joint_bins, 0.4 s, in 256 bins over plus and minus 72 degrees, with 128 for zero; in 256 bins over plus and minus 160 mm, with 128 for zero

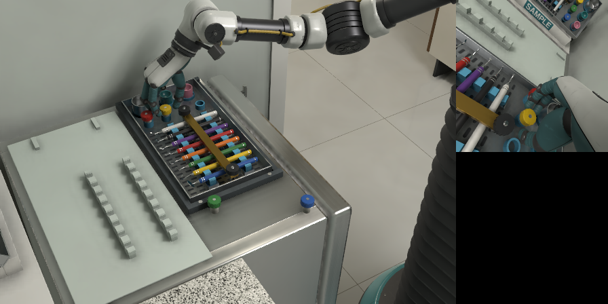R joints 36 42 64 43 -66 -14, 558 -569 38, 2 -1 -100, 100 -9 2, 30, tips 15 24 125, 24 70 125, 6 68 124, -10 41 62, -22 40 55. Torso joints 344. Base. Camera 1054 452 901, -41 -63 -67, -83 55 -1

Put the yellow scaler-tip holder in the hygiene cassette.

129 129 131 128 125 130 94 128 127 128 128 129 128 129 131 129 128 128 129 128 128 129 128 128 128 128
